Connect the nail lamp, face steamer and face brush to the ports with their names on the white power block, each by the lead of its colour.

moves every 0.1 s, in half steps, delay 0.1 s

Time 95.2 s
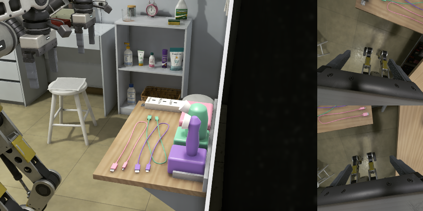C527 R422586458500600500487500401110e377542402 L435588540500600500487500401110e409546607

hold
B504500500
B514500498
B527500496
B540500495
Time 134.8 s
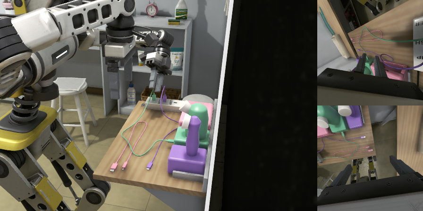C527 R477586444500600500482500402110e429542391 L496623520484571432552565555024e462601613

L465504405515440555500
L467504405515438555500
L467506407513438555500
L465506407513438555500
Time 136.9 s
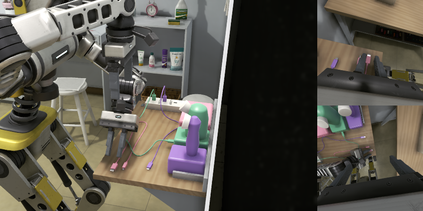C527 R477586444500600500482500402110e429542391 L468643448486577437402500521024e477625550

L500530502e474532500
L500536500e478528500
L500532500e486516502
L500524500
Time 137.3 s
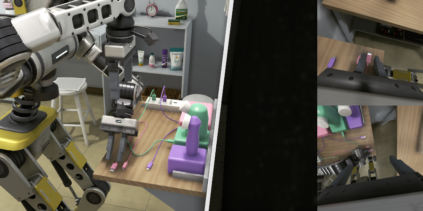C527 R477586444500600500482500402110e429542391 L468649448486577437402500522024e473631551

L500516500
L500510500
L500504500500500500476
hold
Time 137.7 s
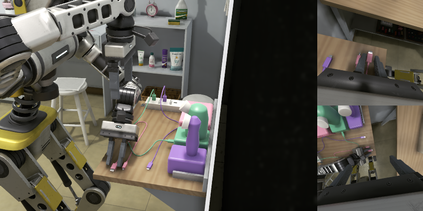C527 R477586444500600500482500402110e429542391 L468652448486577437402500522024e472632551

hold
hold
L500496500
L501480504
L506460511500500498500
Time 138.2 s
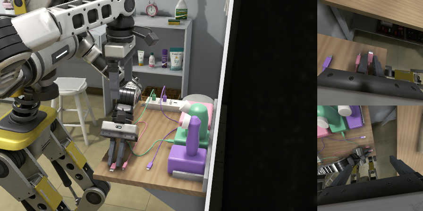C527 R477586444500600500482500402110e429542391 L468652448486577437402500522015e472631551

L516440529498508489500
L523426546495516479500
L527430555493526468500
L527442557493532458500
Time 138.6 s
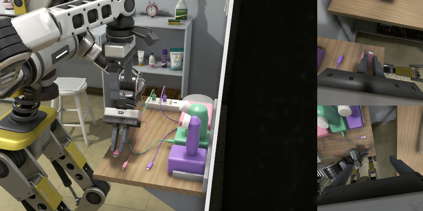C527 R477586444500600500482500402110e429542391 L472638455490576436405511529015e478625558

L526456553493534454500
L524464551493534454500
L526470551493536454500
L526476553495536455500
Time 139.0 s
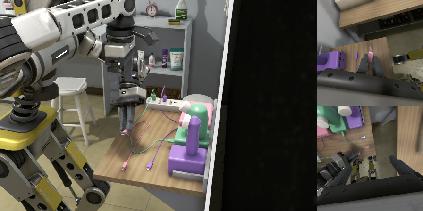C527 R477586444500600500482500402110e429542391 L478629467499574433425543550015e480618571

L527480555495536455500
L529486559497534455500
L528490561497536455500
L528494561498536453500
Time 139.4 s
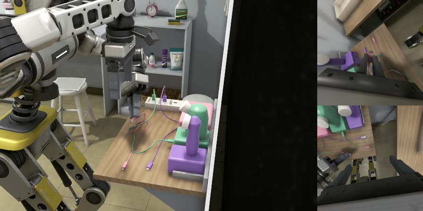C527 R477586444500600500482500402110e429542391 L484625480506571430459566563015e477613587

L530496564500536453500
L530496564502536454500
L530496566503538456500
L531496568503538456500
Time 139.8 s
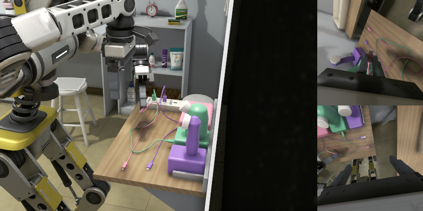C527 R477586444500600500482500402110e429542391 L491624493510568427502573569015e469608602

L533496570503538456500
L533496570503540456500
L535496573503540456500
L536494575505540458500
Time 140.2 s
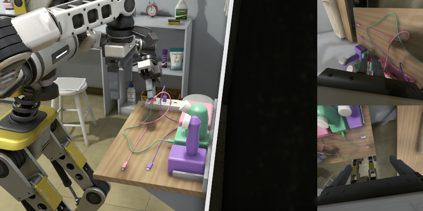C527 R477586444500600500482500402110e429542391 L498623509511566425544564563015e460602614

L538494579505542458500
L537496581504544460500
L539496583504546462500
L539494583504548462500
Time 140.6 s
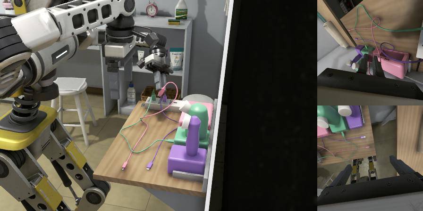C527 R477586444500600500482500402110e429542391 L506622526507565424577544545015e453598619

L540494588504548464500
L542496590502548466500
L544500590499550467500
L542512588499550467500
